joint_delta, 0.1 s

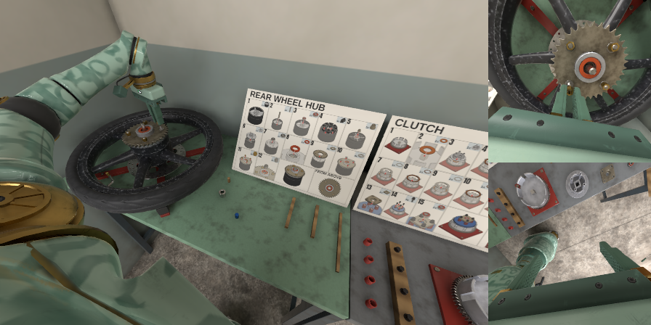R joints 30 137 -22 114 160 -93 29, 314 -477 341, 1 1 -100, 1 -100 -1, 110. L joints 65 78 -43 75 -146 128 126, 434 606 188, -1 0 -100, 3 100 0, 12. Torso joints 293. Base. Head 35 45. Camera 151 47 531, 58 41 -71, 57 -82 0

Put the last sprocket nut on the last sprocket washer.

R499500500499500500500500 L494501503501503495509495 B500500500 E499500
